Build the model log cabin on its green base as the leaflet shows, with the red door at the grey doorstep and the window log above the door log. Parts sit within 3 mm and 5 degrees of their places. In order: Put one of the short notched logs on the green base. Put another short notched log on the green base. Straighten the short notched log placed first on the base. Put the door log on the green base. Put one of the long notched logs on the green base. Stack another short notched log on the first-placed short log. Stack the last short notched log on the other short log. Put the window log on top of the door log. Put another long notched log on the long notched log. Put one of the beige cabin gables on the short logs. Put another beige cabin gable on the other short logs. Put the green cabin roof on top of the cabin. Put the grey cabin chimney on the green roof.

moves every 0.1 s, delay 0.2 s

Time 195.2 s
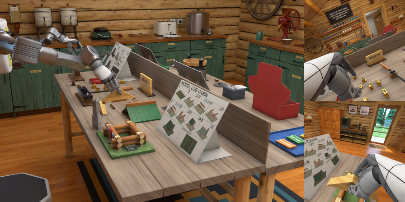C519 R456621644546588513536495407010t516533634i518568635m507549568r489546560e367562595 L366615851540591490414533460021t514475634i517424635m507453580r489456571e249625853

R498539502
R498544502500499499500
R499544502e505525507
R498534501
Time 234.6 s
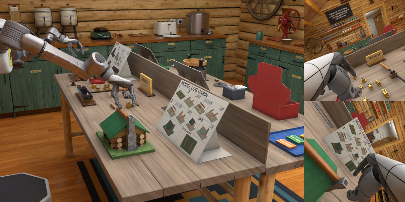C519 R468623605519591464592495538030t513519634i516582635m507548573r489545566e357546589 L366615851540591490414533460021t514475634i517424635m507453580r489456571e249625853

R480484507
R489491504
R495496502
Rr500500501
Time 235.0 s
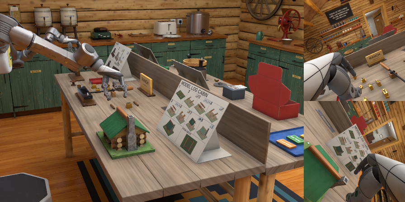C519 R458615608520591464592495538038t513513634i516588635m507547580r489544571e348539586 L366614851540591490414533460021t514475634i517424635m507453580r489456571e250625853

hold
hold
hold
hold
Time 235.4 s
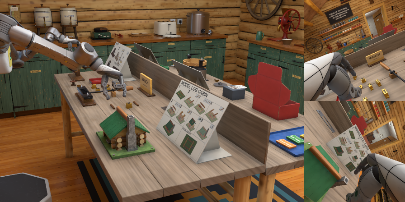C519 R457615608519591464592496538038t512513634i516588635m507547580r489544571e347538586 L366614851540591490414533460021t514475634i517424635m507453580r489456571e250625853

hold
hold
hold
hold
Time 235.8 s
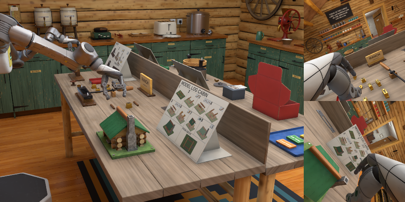C519 R457615608519591464592496538038t512513634i516588635m507547580r489544572e347538586 L366614851540591490414533460021t514475634i517424635m507453580r489456571e250625853

hold
hold
hold
hold
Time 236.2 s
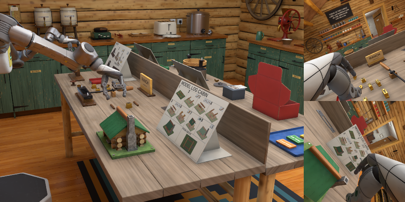C519 R457615608519591464592496538038t512513634i516588635m507547580r489544572e347538586 L366614851540591490414533460021t514475634i517424635m507453580r489456571e250625853

done
